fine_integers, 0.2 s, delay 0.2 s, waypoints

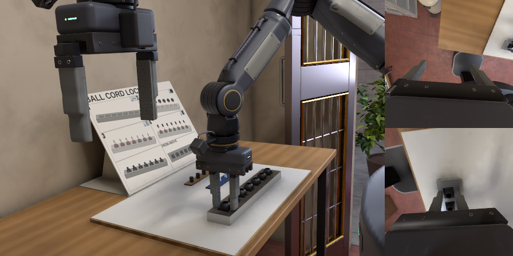R 447 -26 46, 0 0 -100, 100 -8 0, 31. L 418 342 297, 0 0 -100, 0 -100 0, 110. Camera 151 675 369, 45 -87 -20, -89 -45 -5
44677,-2640,4648,23097,21264,-41,3075,41763,34199,29703,31414,-1,-34,11000

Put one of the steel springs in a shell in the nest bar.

45893,-4605,7701,25019,18951,15,1875,41729,34200,29770,31421,0,-15,11000
